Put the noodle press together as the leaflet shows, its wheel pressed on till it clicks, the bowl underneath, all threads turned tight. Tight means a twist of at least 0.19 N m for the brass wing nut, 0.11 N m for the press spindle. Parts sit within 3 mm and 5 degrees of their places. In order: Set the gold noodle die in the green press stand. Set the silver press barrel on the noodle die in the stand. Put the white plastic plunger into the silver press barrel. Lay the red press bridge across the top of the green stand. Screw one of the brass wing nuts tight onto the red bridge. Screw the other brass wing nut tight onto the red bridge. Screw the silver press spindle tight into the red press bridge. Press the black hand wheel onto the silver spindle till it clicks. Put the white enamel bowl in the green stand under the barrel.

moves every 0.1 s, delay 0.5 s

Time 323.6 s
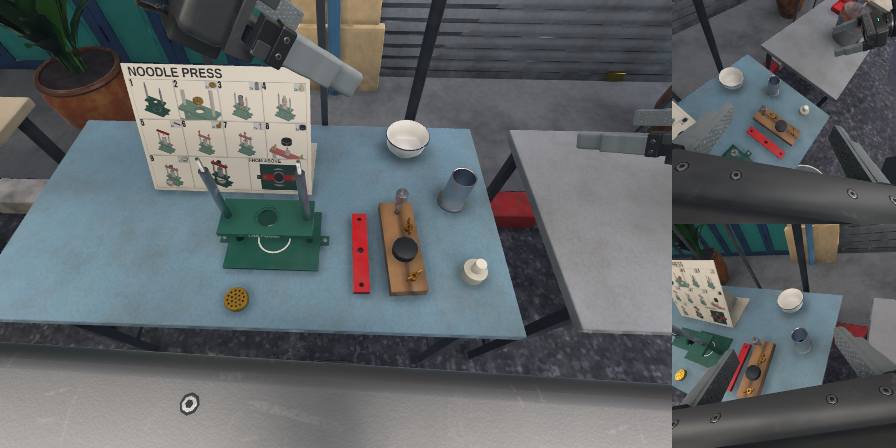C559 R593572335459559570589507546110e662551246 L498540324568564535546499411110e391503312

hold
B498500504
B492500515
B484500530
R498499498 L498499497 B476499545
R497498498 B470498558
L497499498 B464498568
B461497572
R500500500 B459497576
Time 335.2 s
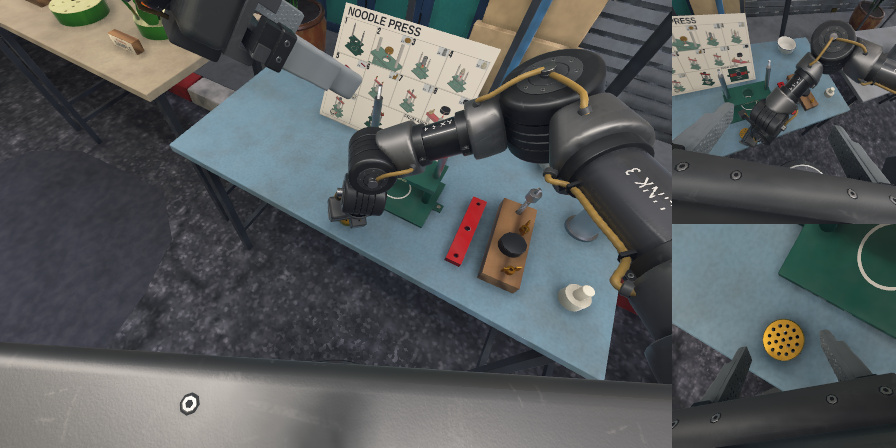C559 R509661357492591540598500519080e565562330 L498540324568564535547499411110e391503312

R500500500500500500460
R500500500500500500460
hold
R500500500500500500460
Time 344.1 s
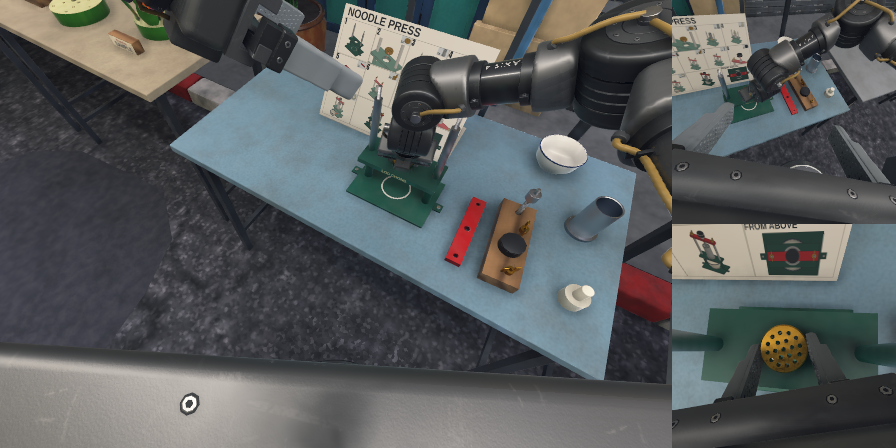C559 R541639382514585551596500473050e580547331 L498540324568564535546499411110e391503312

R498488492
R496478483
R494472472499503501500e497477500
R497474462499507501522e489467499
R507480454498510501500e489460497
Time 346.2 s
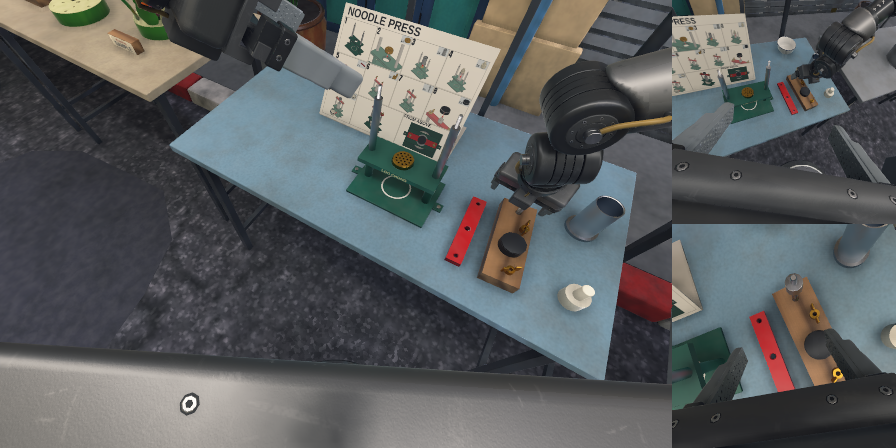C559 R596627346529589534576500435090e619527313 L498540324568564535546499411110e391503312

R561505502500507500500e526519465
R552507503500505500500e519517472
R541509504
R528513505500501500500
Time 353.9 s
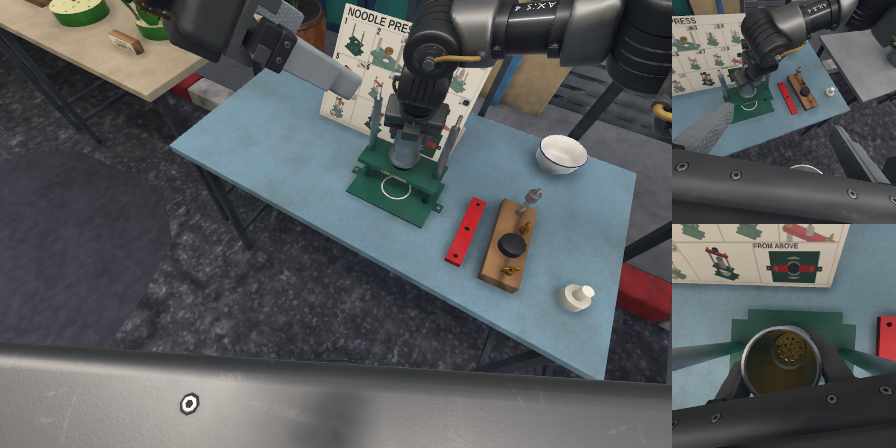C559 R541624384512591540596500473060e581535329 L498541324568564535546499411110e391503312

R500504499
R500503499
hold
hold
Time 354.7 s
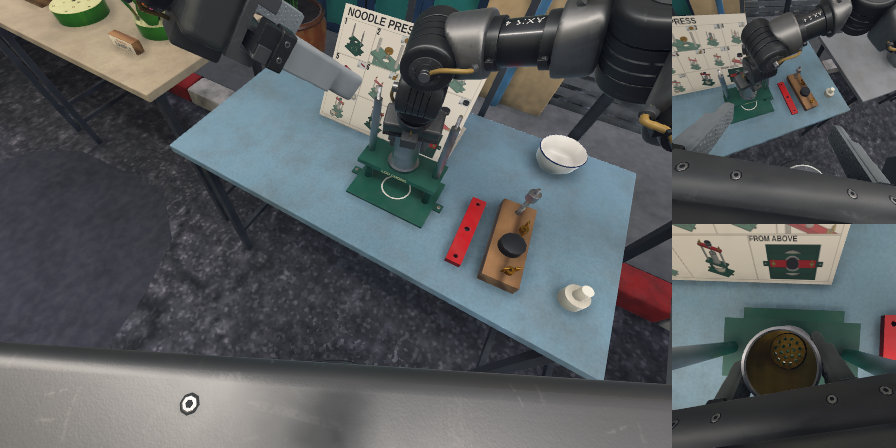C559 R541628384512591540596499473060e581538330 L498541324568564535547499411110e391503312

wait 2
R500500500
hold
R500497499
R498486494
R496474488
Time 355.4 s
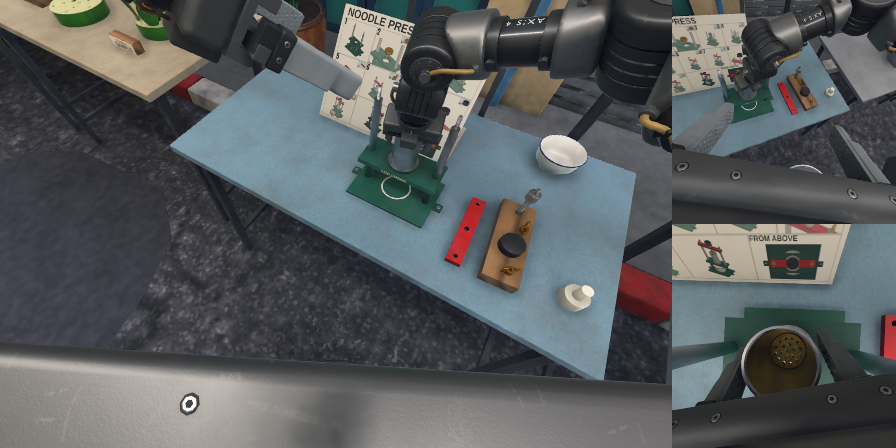C559 R541628384512591541596500473080e581539330 L498541324568564535546499411110e391503312

R495465483499502501500
R496466477498503501500e500467494
R499473467497506501500e499466493
R504484457497509501470e499467492
R514495450499512500500e502470491
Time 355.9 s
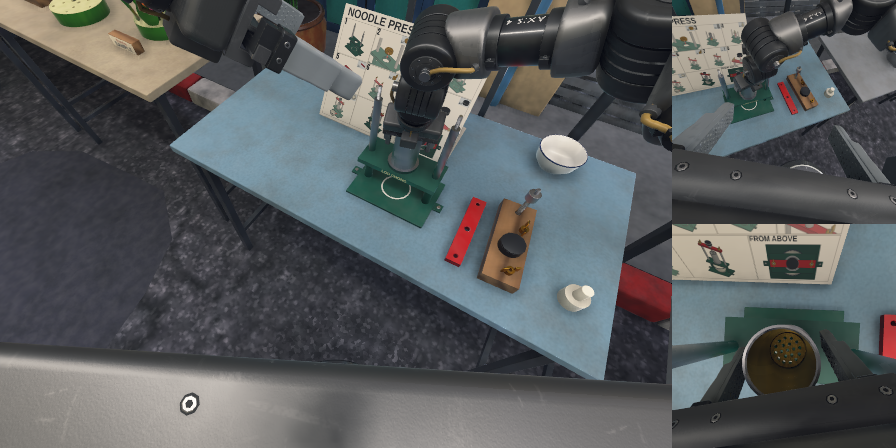C559 R541627384512591540596499473080e581538330 L498541324568564535546499411110e391503312

R524502448501513499500e506477492
R533507449501512499500e509482492
R538509451500512500500e515486492
R541511455497511502500e526491490
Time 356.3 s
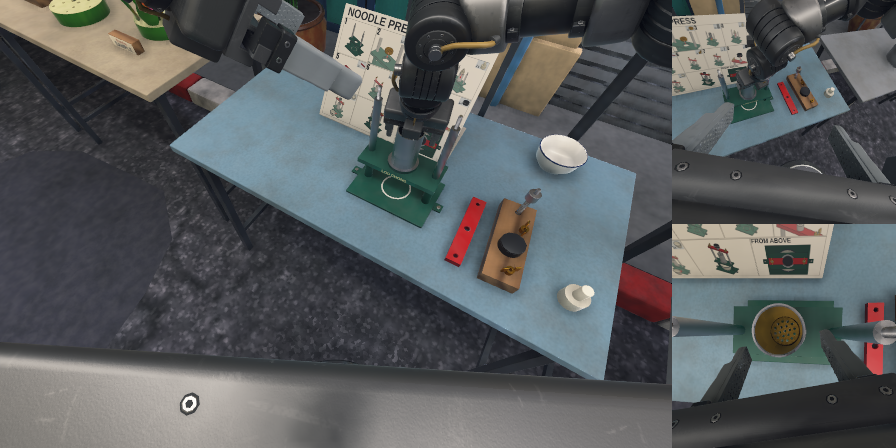C559 R540615375512591539595500469080e582526328 L498540324568564535546499411110e391503312

R542512458493511504500
R539512462488509507500e556511485
R537512466485508510500e565516479
R535512469484507511500e567518474
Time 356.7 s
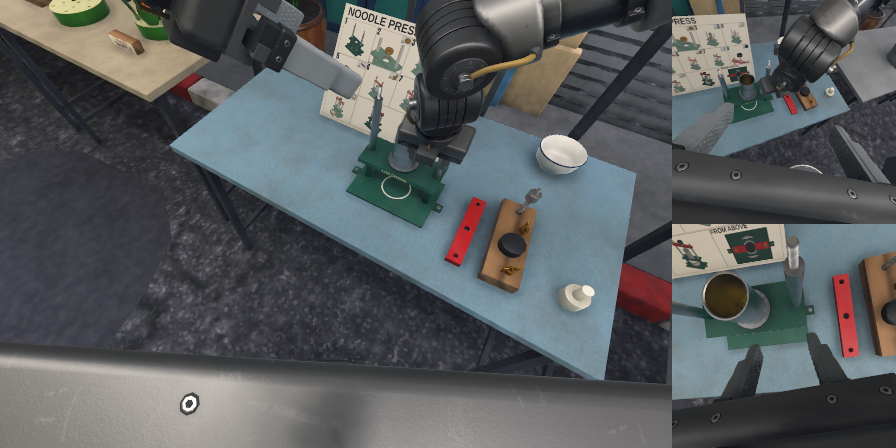C559 R548614357518591537589500455050e584517325 L498540324568564535546498411110e391503312

R536511470485506512500e565517467
R539511470486506511500e563516462
R544512469489505510500e559517457
R549513470493504506500e554519455
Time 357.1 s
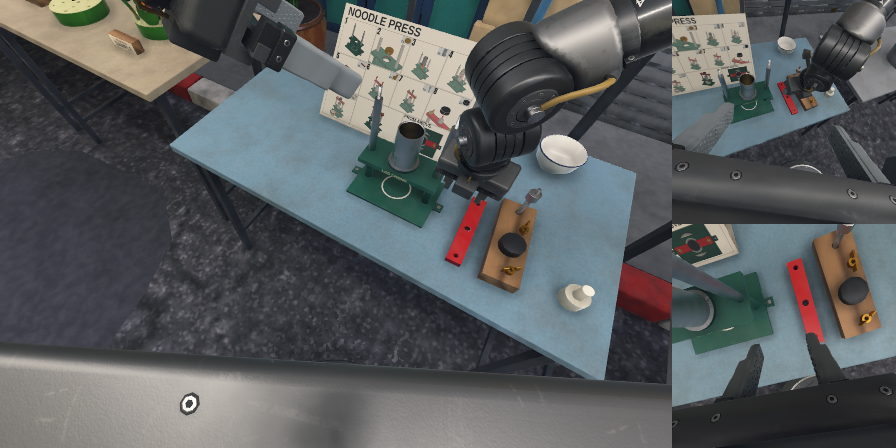C559 R563618341519594527582500443050e598516321 L498540324568564535546498411110e391503312

R552513471496502503500e551525452
R553513473e545526451
R554513475e539522449
R554513477
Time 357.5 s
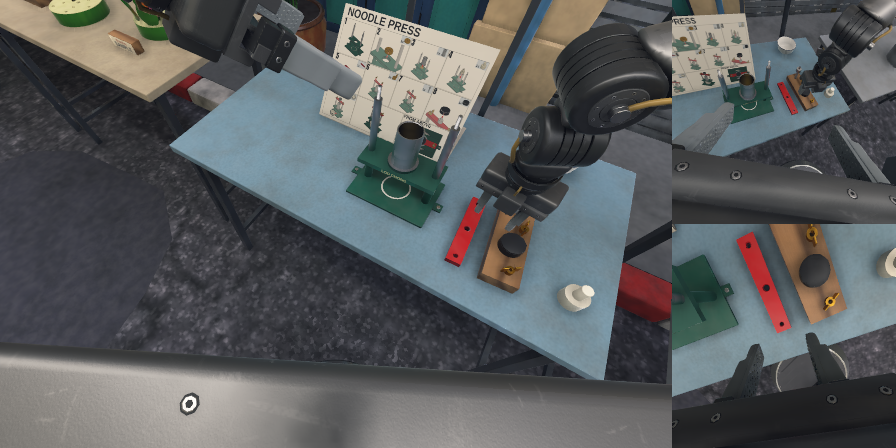C559 R577622329506600507577500437050e623522309 L498540324568564535546499411110e391503312

R554514477
R553513479
R549514481
R540513486
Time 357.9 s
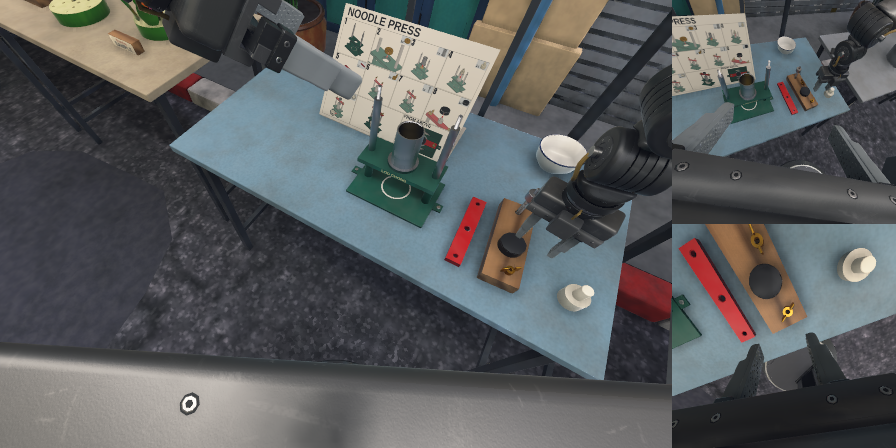C559 R596627319500600500575500434050e643531292 L498540324568564535546499411110e391503312

R529512490
R516513496
R507514499e502510497
R502510500
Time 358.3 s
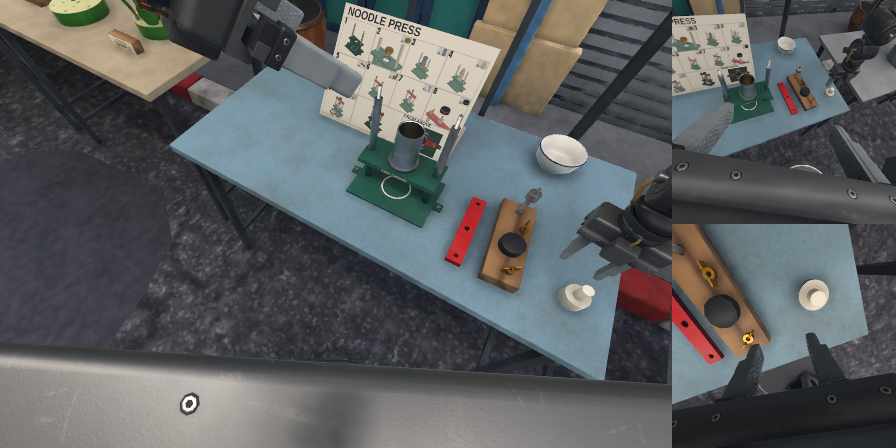C559 R619633310500600500575500434050e657540267 L498540324568564535546499411110e391503312

hold
R500500500
hold
hold
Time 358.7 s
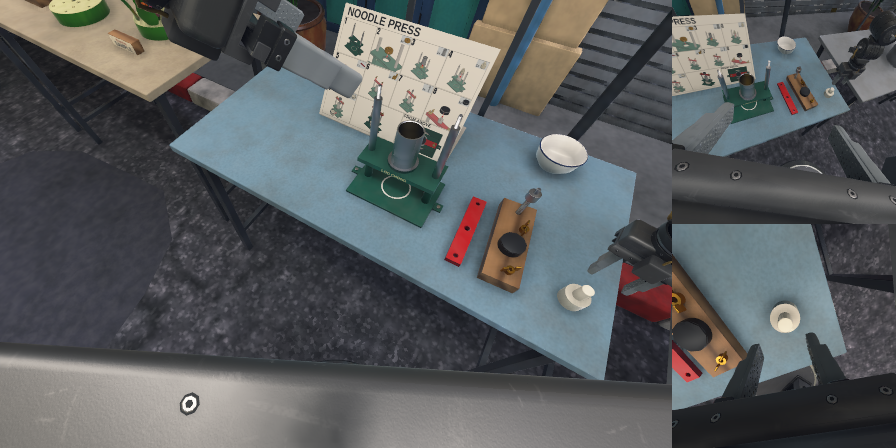C559 R629637306500600500575500434050e659543261 L498540324568564535546499411110e391503312

hold
hold
hold
R499500500
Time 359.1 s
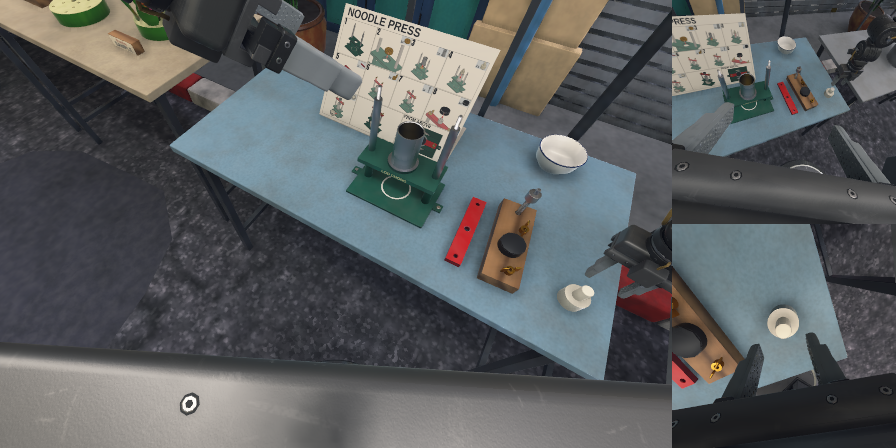C559 R629640306500600500575500434050e659545261 L498541324568564535546499411110e391503312

hold
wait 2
R500509500
R500518500
R500526500e499512505 Le501500500
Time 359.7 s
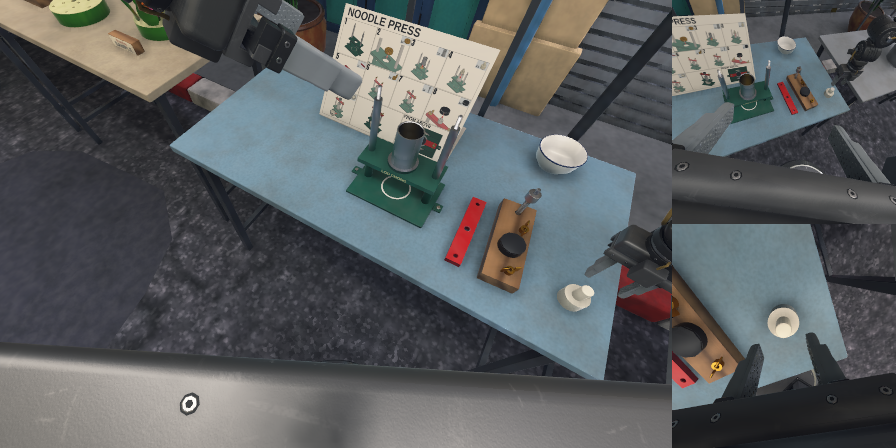C559 R629640306500600500575500434050e659545261 L498541324568564535546499411110e391503312

R500526501
R500522500501500500500
R500515500
R500508499
hold
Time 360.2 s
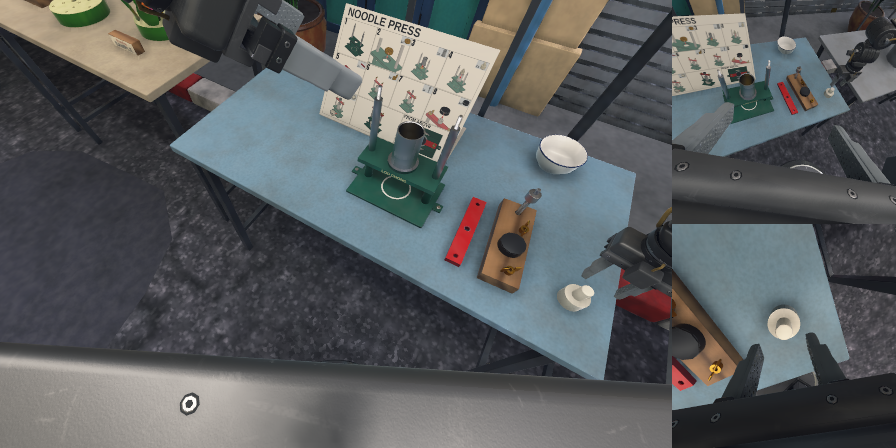C559 R629643307500600500575500434050e659546262 L498540324568564535546499411110e391503312

hold
R500500500500500500460
R500500500500500500460
R500500500500500500460
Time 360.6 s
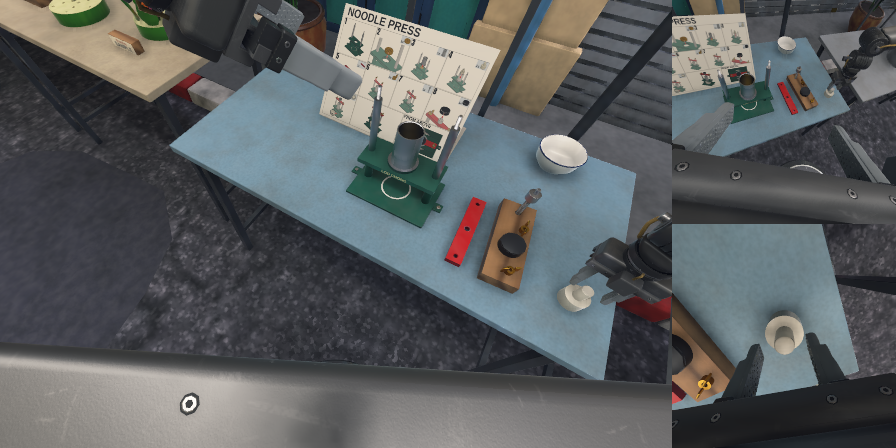C559 R629652306500600500575500434050e658550264 L498541324568564535546499411110e391503312

hold
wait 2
R500500500500500500464
hold
hold
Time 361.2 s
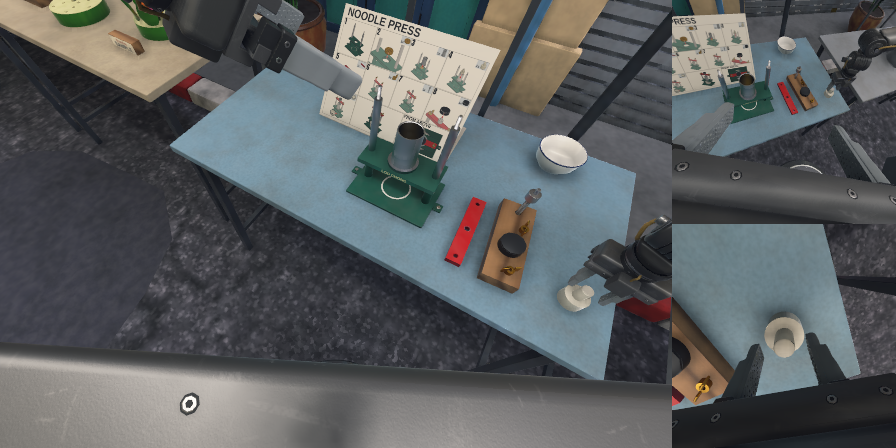C559 R629653307500600500575500434050e658550264 L498541324568564535547499411110e391503312

hold
hold
hold
R498491500
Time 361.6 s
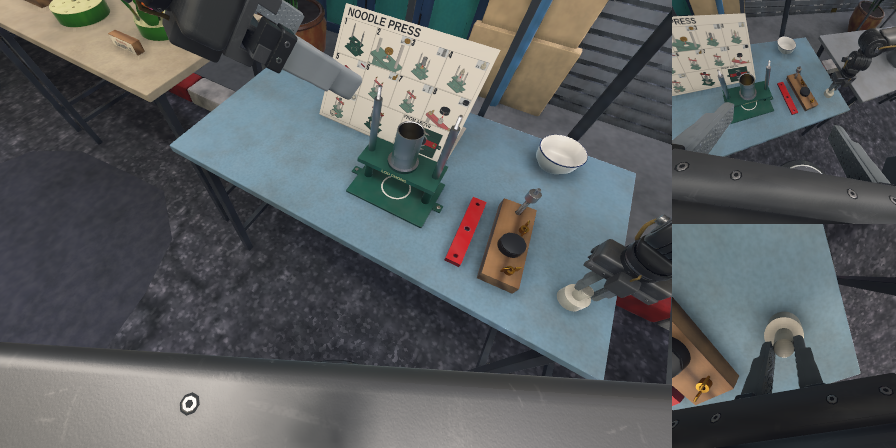C559 R629653307500600500575500434023e658550264 L498541324568564535547499411110e391503312

R494483501
R484476503
R473473506
R462469510500498500500
R456467513500497500500
R452467515499496500500e484479541
R451467516499496500500e479477545
R451467518499496500500e474474547
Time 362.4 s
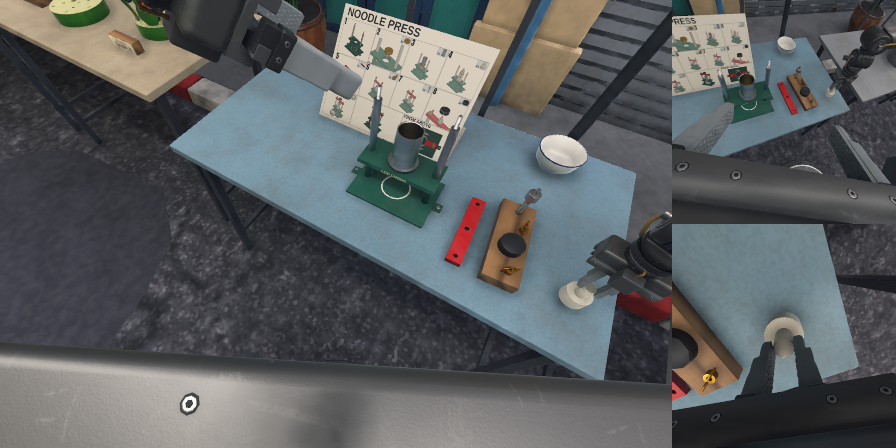C559 R627648307500600501575500434023e658549264 L498540324568564535546499411110e391503312

R452468520500496501500e471468543
R453468522500496501500e466466542
R454469523500495500500e463467540
R453469525500495500500e461471538
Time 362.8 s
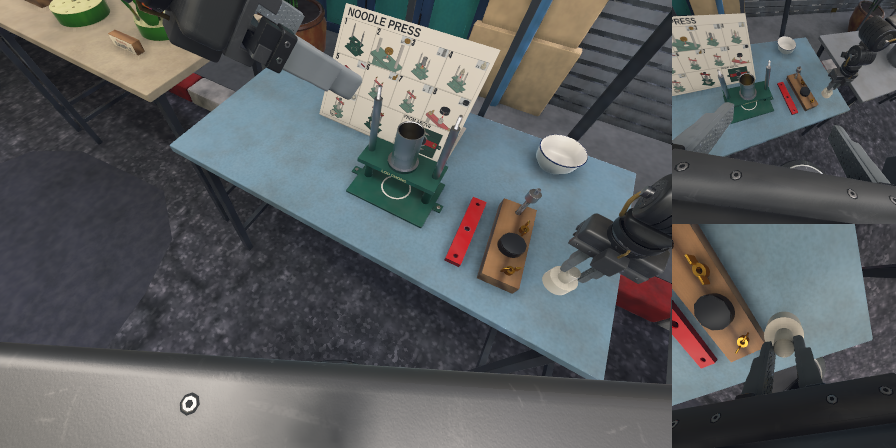C559 R609634312500600501577500436023e652541280 L498541324568564535547499411110e391503312

R454471527500495500500e457466534
R455472530500495500500e456467530
R456473532500495500500e456472527
R457473534500495501500e457479524
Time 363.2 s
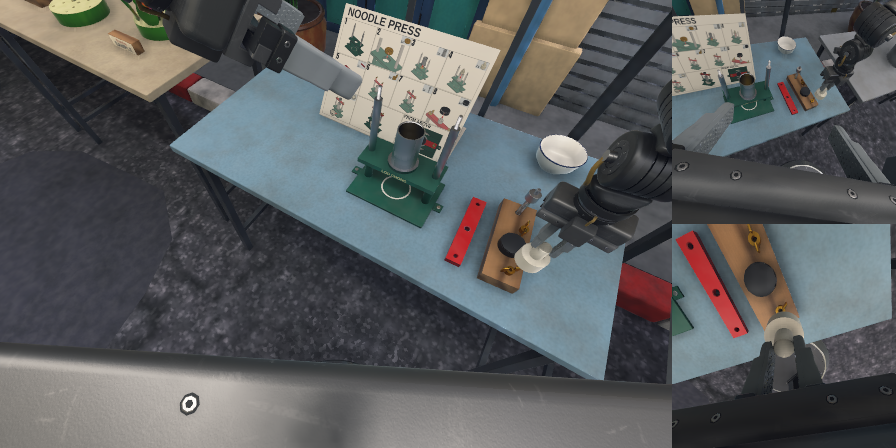C559 R593624318500600500580500440023e643532292 L498541324568564535547499411110e391503312

R459475536500494501500
R461476539501494500500
R463478541501494500500
R465480544501495500500
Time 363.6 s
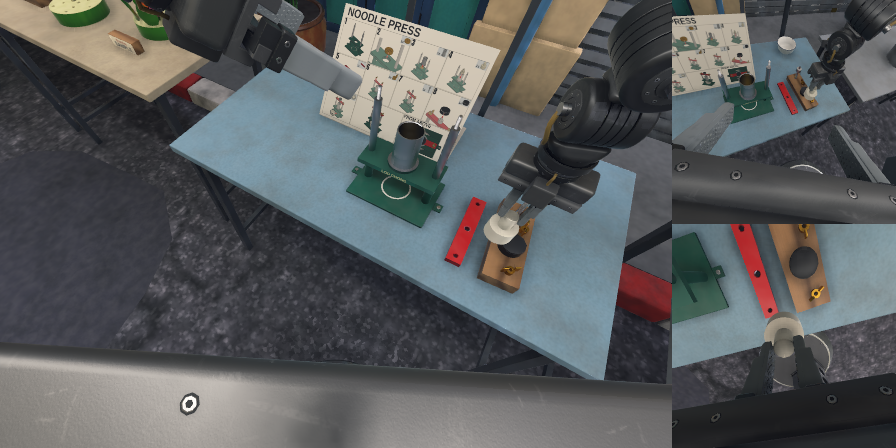C559 R574611329501600500584500446023e623517308 L498540324568564535547499412110e391503312

R467482547500495500500
R471485550500495500500
R475489553500494500500
R480494554501494500500
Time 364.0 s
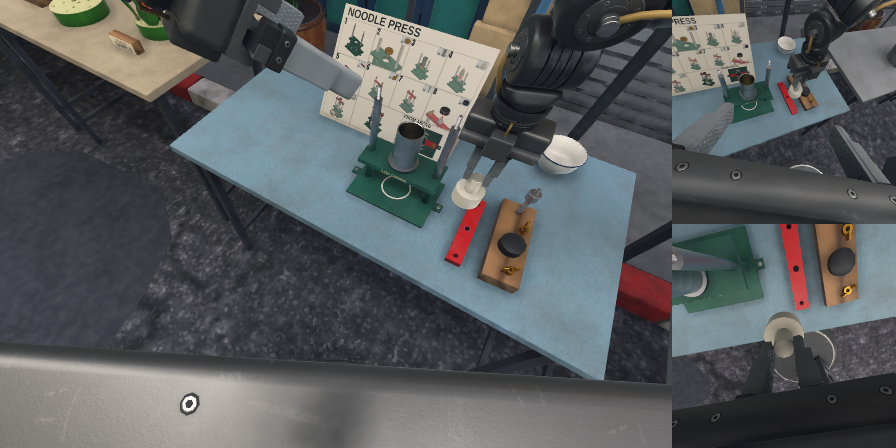C559 R558602343500600500588500453023e606512315 L498540324568564535547499411110e391503312

R486498552501495500500
R493502543501496500500
R498505533501496500500
R500511518
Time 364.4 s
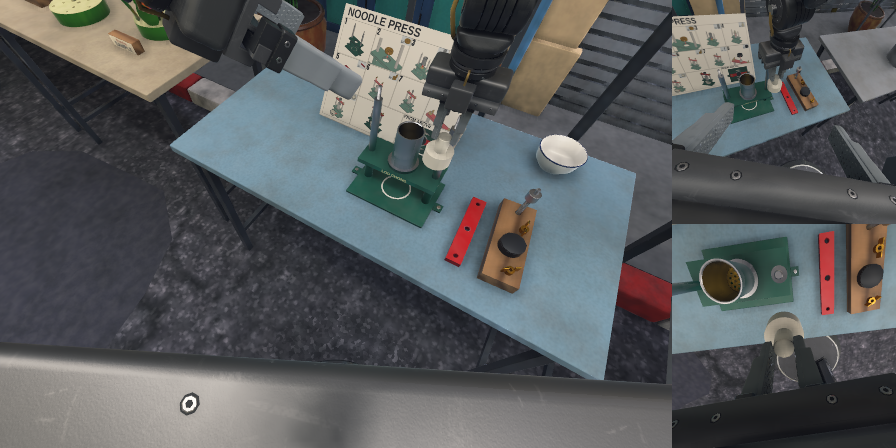C559 R546596361500600499591500459023e587510322 L498540324568564535547499412110e391503312

R501514508
R501511501
hold
hold
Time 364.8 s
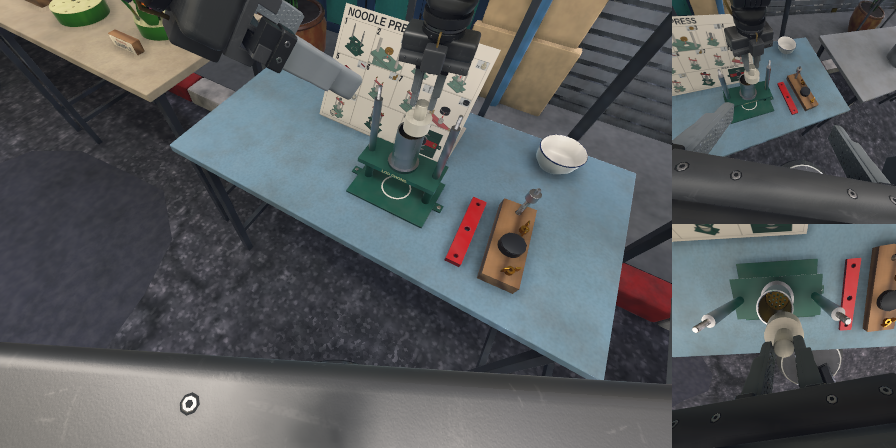C559 R540595377500600499593500465023e572513325 L498541324568564535547499412110e391503312

hold
R500499500
hold
R501501500
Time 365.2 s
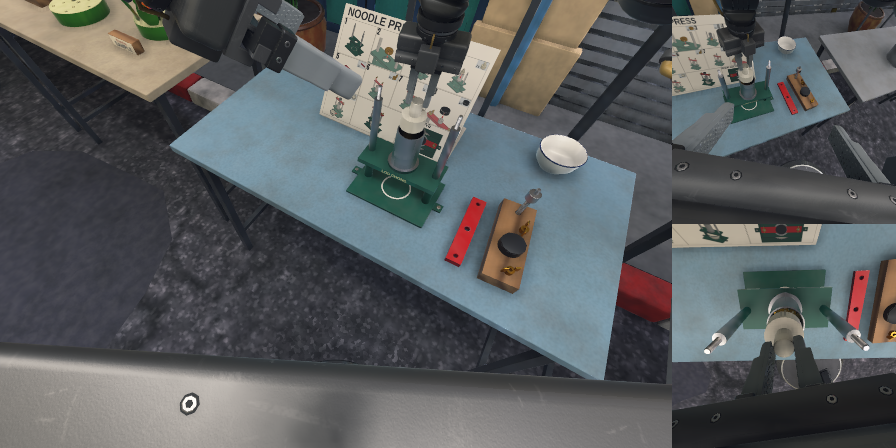C559 R540599382500600500594500467023e568518326 L498540324568564535547499411110e391503312

R501505499
R501508499
R501509500
R501511500
R501516500
R500522499
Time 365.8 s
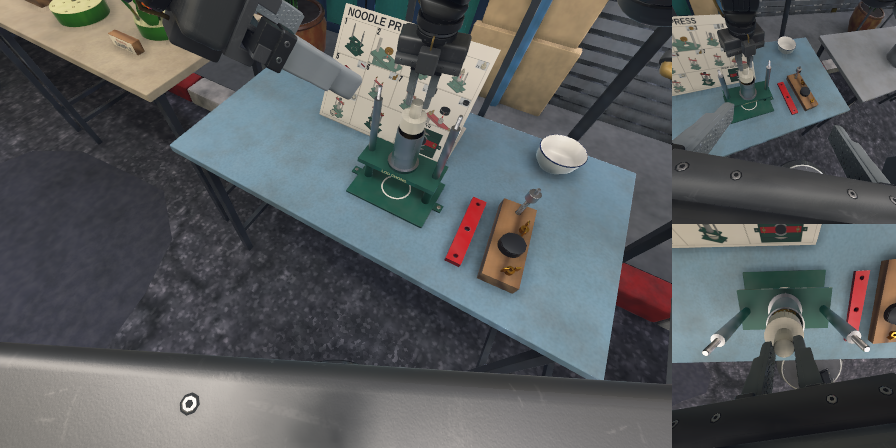C559 R540599382500600500594500467023e568518327 L498540324568564535547499411110e391503312

R500527500e500513504
R500530500
R500531500
R500528500
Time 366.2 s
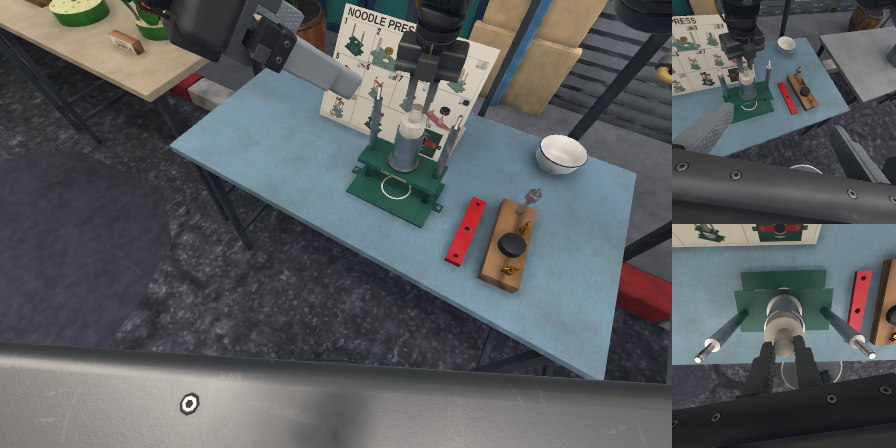C559 R541603382500600500594500467023e569520327 L498540324568564535547499411110e391503312

R501523500
R500516500
hold
R500502500
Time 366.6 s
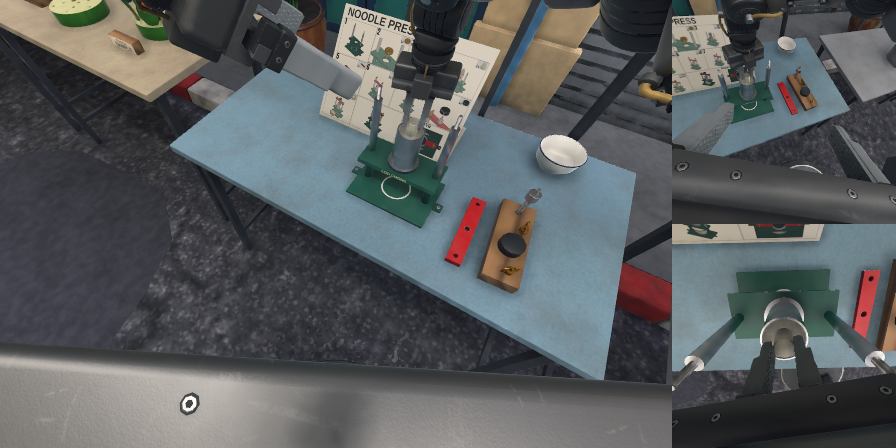C559 R541612382500600500594500467023e569525329 L498541324568564535547499411110e391503312

hold
hold
R500500499500500499510
R500500500500500499504
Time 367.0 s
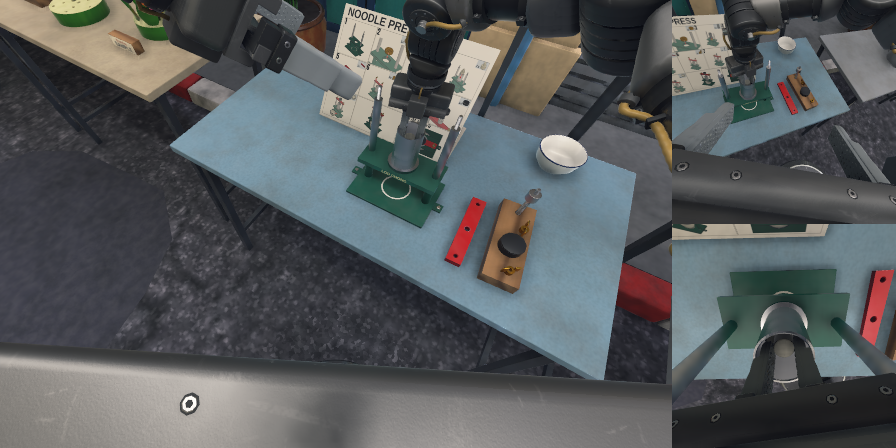C559 R541622382500600500594500467023e569531330 L498541324568564535546499411110e391503312

hold
hold
R500492499
R500479499
R500470499
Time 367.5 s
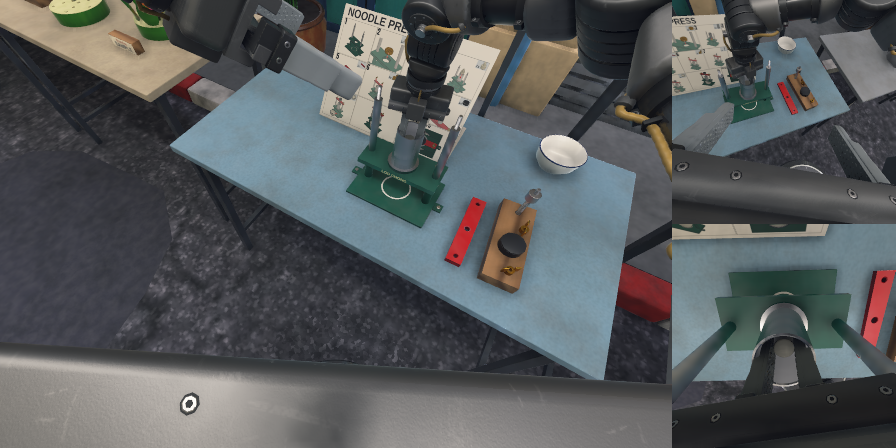C559 R541623382500600500594500467024e569532330 L498541324568564535546499411110e391503312

R499468498501500501500
R498475491503501501500
R496483481509501501500
R496492472514502500523
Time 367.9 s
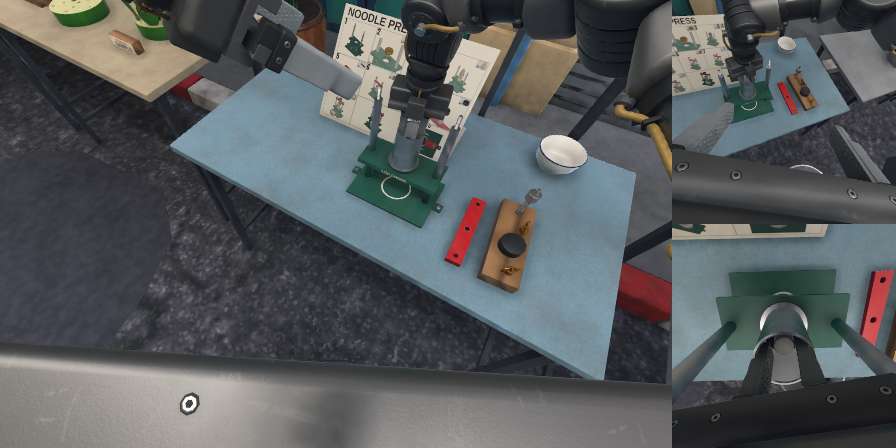C559 R541621382501600500594499467027e569531330 L498541324568564535546499411110e391503312

R499497469519502501500
R504502468520503500500
R508509467520503499500e529496491
R514518465517503497500
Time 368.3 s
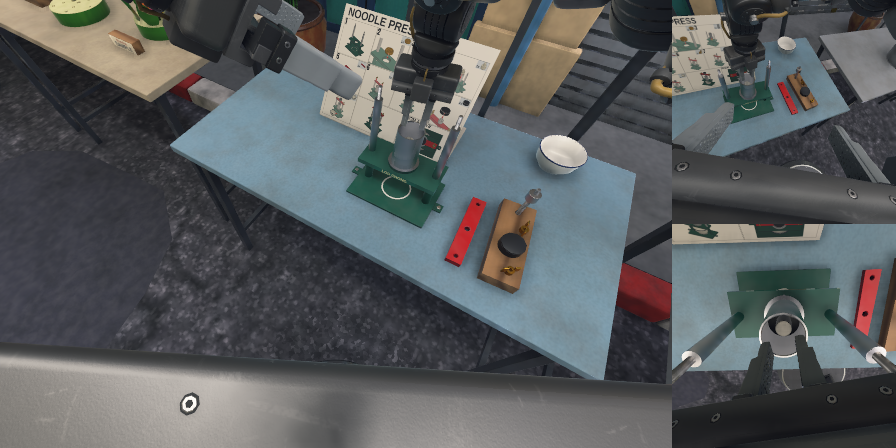C559 R540610379500600505594502466027e575522327 L498541324568564535546498411110e392503312

R523526463511504496500
R531534463505505495500
R537539466501505495500
R539543471498505495500
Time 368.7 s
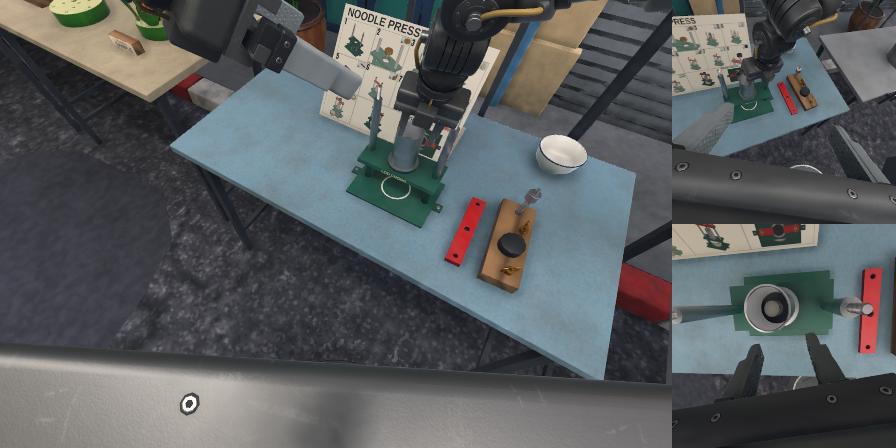C559 R540610369500596527593510464050e588519325 L498540324568564535546499411110e391504312

R541544476495505496500e519529500
R541545481495505497500e524532497
R542546485496505497500e533541492
R540544489498504497500e531545491
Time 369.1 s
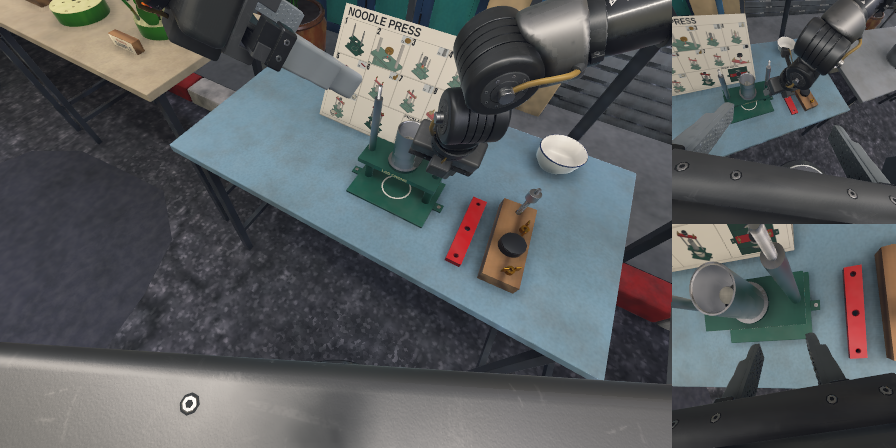C559 R550620355507592540591511460050e595521324 L498540324568564535546499411110e391503312

R535539493500503497500e525538492
R526531498501502497500e519533491
R516524502501502497500e511529494
R507516504
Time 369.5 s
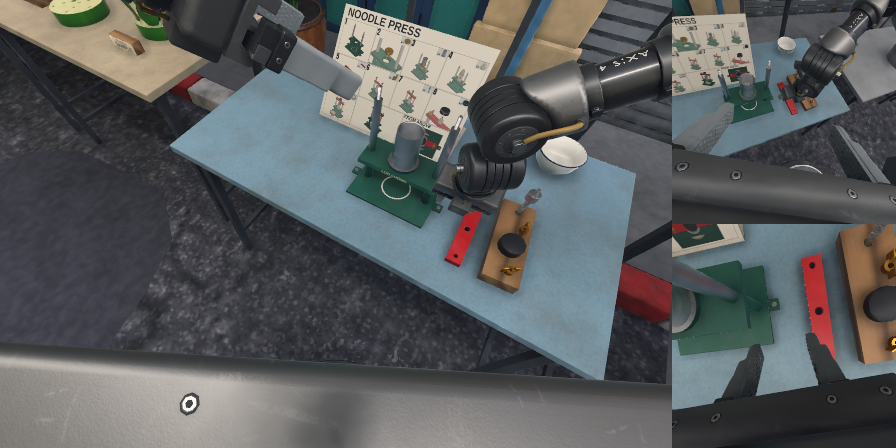C559 R565637347514593535589504454050e602532324 L498541324568564535546499411110e391503312

R503508503
hold
hold
hold
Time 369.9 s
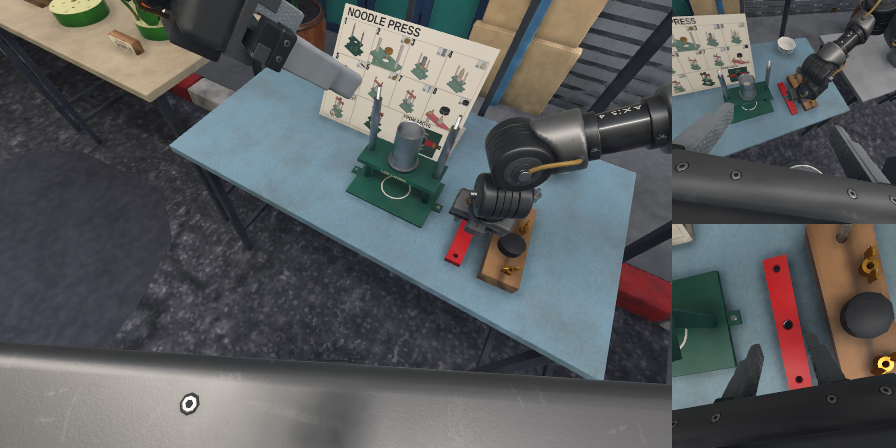C559 R578652345519592534587500451050e613550320 L498540324568564535546499411110e391503312

R502507503
R504516506
R506523508501499500500
R506523509
R505519507
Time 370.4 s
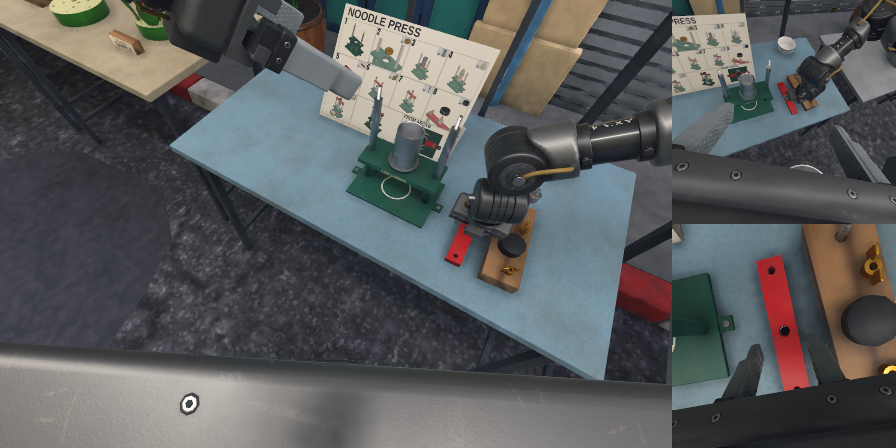C559 R579654346520592534587500450050e614553319 L498541324568564535546499411110e391503312

R503514505
R501507503
hold
R500500500
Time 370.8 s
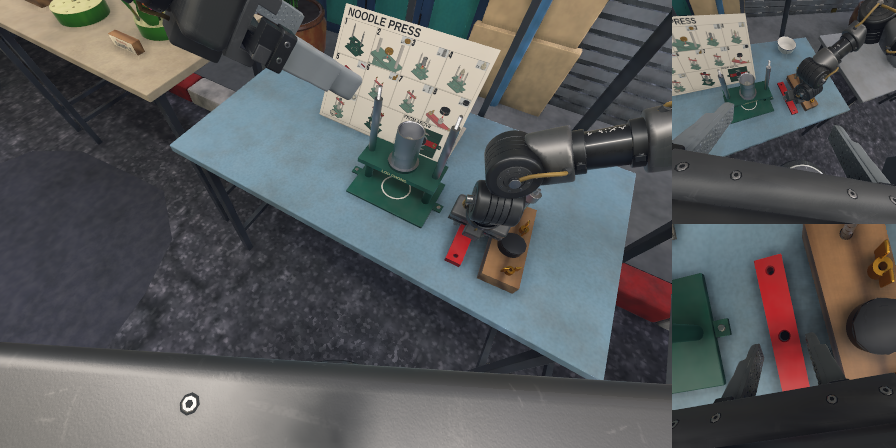C559 R580659348520592534587500450050e614556319 L498541324568564535546499411110e391503312

R500500500500500501460
R500500500500500500460
R500500500500500500460
hold
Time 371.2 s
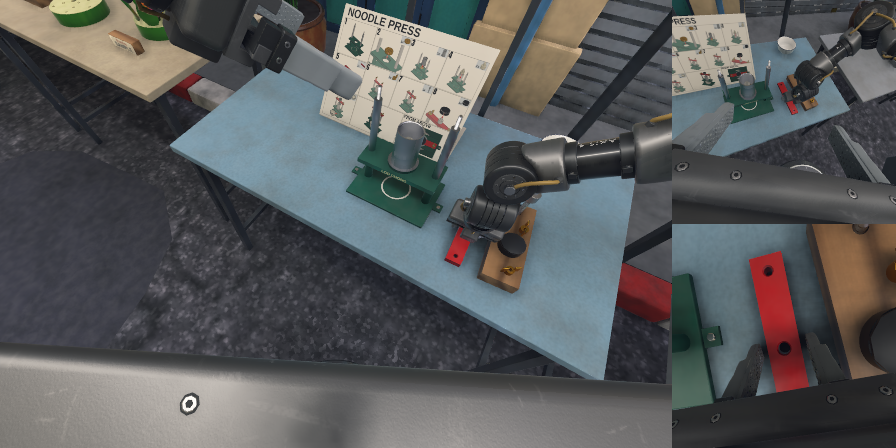C559 R581665350520592535587500451050e615561318 L498541324568564535547499411110e391503312

R500499500500500500464
hold
hold
hold
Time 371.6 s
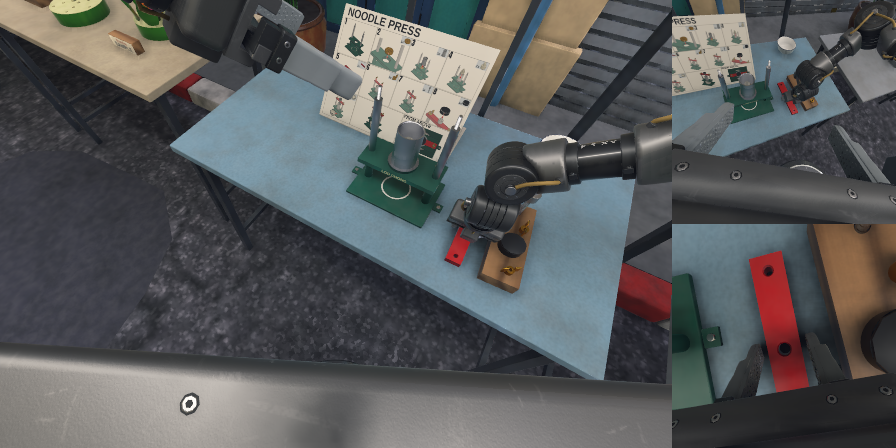C559 R581665350519592535587500451049e615561318 L498541324568564535546499411110e391503312

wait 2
R500487502500498500500
R501473505500494500500
R503456513500489500500
R505448519500485500500e518458491
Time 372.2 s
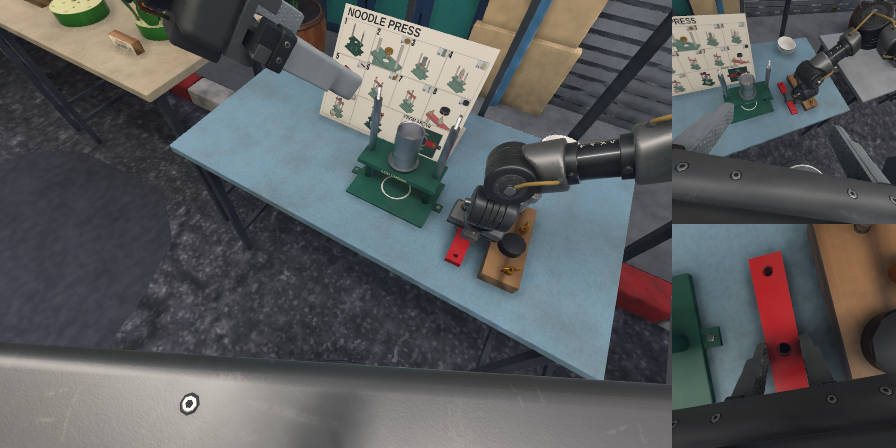C559 R581665350519592535587500451036e615561318 L498541324568564535546499411110e391503312

R505443525500482500500
R504442527500480500500
R502443529500479500500
R501444529500479500500
R498447527500479500500
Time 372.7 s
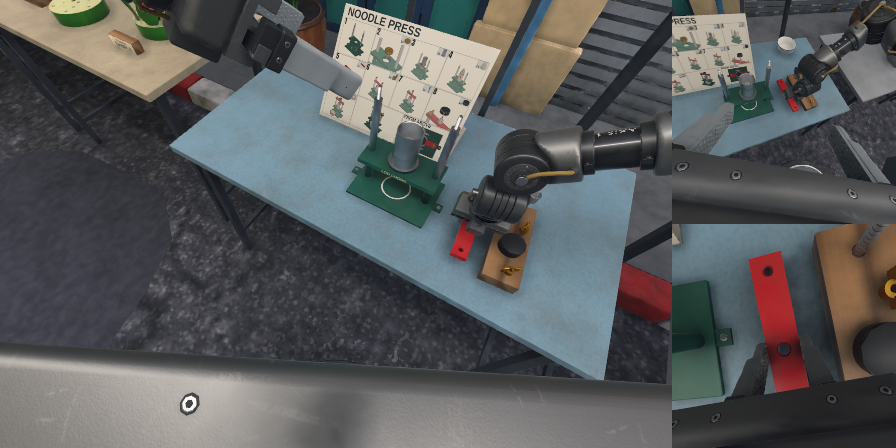C559 R582657352517592536590500457036e618555316 L498541324568564535546498411110e391503312

R496448526501479500500
R493450525501479500500e499473494
R491451524501479500500e494472497
R486454523500479500500
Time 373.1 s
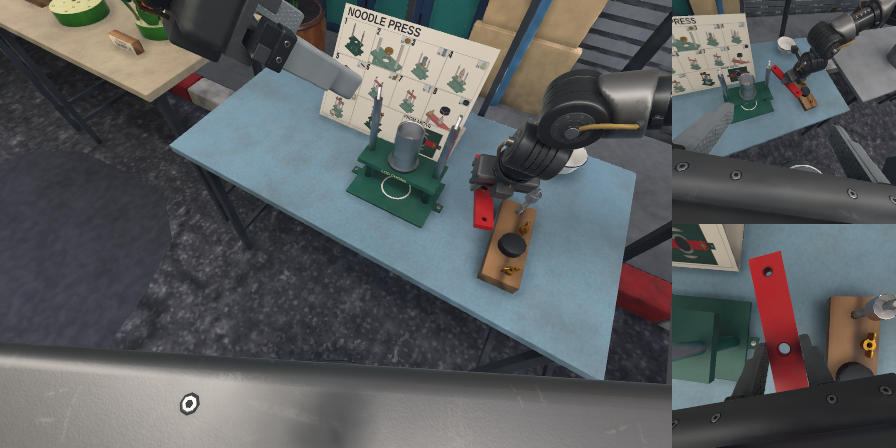C559 R583635362507592538598500481036e625539312 L498540324568564535546499411110e391503312

R483456522500479500500
R479459519500479500500
R476461517501479500500
R470465515501479500500
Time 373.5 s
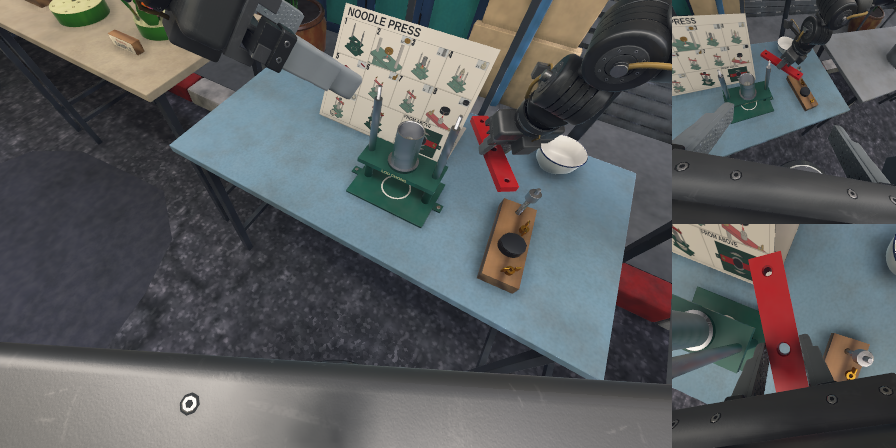C559 R582616372496592539600500509036e627529308 L498540324568564535547499411110e391503312

R466470512501479500500
R460477508500479500500
R456484504500479500500
R452492500500479500500
